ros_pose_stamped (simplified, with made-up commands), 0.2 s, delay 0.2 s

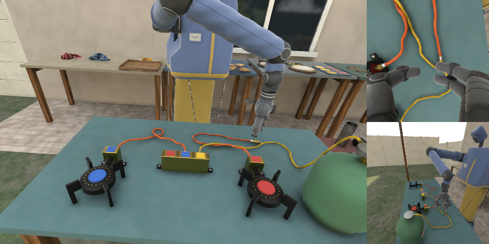R 614 223 93, 0 -1 -100, -85 52 -1, 30, tips 0 -27 159, 15 25 160, -15 25 160. Base. Camera 1338 -171 575, -86 6 -51, 4 100 4
pose: {position: {x: 0.6136, y: 0.2235, z: 0.0925}, orientation: {x: 0.487, y: -0.873, z: 0.006, w: 0.001}}
gripper: {position: 0.0297}
thumb: {thumb_x: 0.0000, thumb_y: -0.0269, thumb_z: 0.1589}
index: {index_x: 0.0152, index_y: 0.0252, index_z: 0.1600}
middle: {middle_x: -0.0152, middle_y: 0.0254, middle_z: 0.1604}
base: {forward: 0.0000, left: 0.0000, turn_left: 0.000}

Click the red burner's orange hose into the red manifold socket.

pose: {position: {x: 0.5721, y: 0.2427, z: 0.0500}, orientation: {x: 0.632, y: -0.775, z: 0.004, w: 0.004}}
gripper: {position: 0.0299}
thumb: {thumb_x: 0.0000, thumb_y: -0.0270, thumb_z: 0.1588}
index: {index_x: 0.0152, index_y: 0.0253, index_z: 0.1600}
middle: {middle_x: -0.0152, middle_y: 0.0260, middle_z: 0.1603}
base: {forward: -0.0001, left: 0.0000, turn_left: 0.000}
